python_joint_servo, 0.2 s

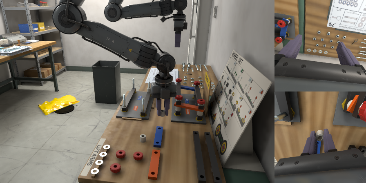R joints -24 8 -11 94 -6 -69 93, 250 -208 852, 0 0 -100, 96 27 0, 21. L joints -24 0 2 125 2 -101 -5, 292 262 1049, 0 0 -100, 0 100 0, 94. Torso joints 697. Base. Camera 298 -998 1267, -17 91 -38, 98 19 -1
right.servo_j([-0.413, 0.131, -0.198, 1.636, -0.097, -1.201, 1.620])
right.gripper.move(0.021)
left.servo_j([-0.414, -0.008, 0.039, 2.185, 0.043, -1.771, -0.082])
left.gripper.move(0.094)
torso.move(0.697)
base.move(0.000, 0.000, 0.000)

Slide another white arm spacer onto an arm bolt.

right.servo_j([-0.505, 0.154, -0.214, 1.817, -0.088, -1.291, 1.641])
right.gripper.move(0.013)
left.servo_j([-0.416, -0.008, 0.039, 2.185, 0.043, -1.770, -0.081])
